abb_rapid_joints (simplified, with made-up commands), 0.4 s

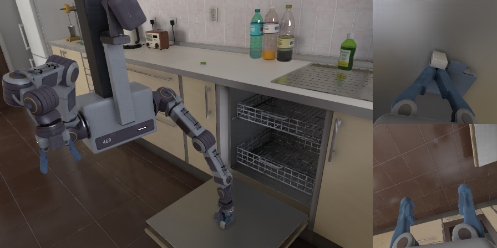R joints 161 -10 -46 89 -77 -69 32, 349 -299 927, 0 0 -100, 0 100 0, 72. L joints 55 13 -6 43 -14 -12 92, 313 339 282, 0 -1 -100, -99 -12 0, 0. Torso joints 210. Base. Camera 1072 -381 1316, -74 52 -43, 60 80 -7
T_ROB_R: MoveAbsJ [161.1,-10.1,-46.3,88.6,-76.8,-69.1,32.4], v10, fine, tool0;
T_ROB_R: g_MoveTo 72.0;
T_ROB_L: MoveAbsJ [55.3,13.3,-6.0,42.8,-13.6,-12.2,92.1], v10, fine, tool0;
T_ROB_L: g_MoveTo 0.0;
Set_torso [209.9];
Set_base [0.0,0.0,0.0];

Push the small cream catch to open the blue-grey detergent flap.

T_ROB_R: MoveAbsJ [160.9,-9.7,-46.6,88.1,-76.7,-69.3,32.1], v10, fine, tool0;
T_ROB_L: MoveAbsJ [58.1,12.4,-6.2,47.2,-13.7,-10.6,91.9], v50, fine, tool0;
Set_base [-0.1,-0.1,0.0];
